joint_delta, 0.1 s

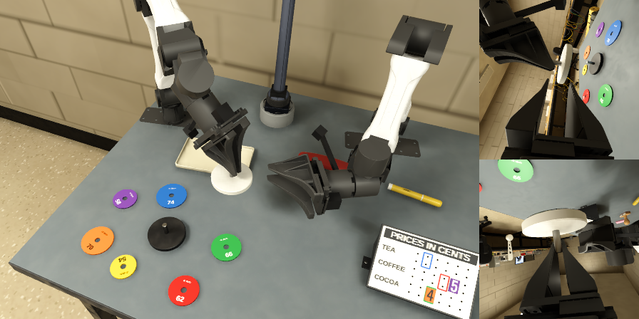R joints 31 -3 107 28 69 -19, 383 -47 175, 40 67 -63, -86 50 -1, 9. L joints 18 15 144 -69 35 92, 358 28 155, 29 -96 0, -2 -1 -100, 31. Camera 854 60 711, -68 -14 -72, -19 98 -1

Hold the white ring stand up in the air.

R500500500500500500491 L530545475478528499500
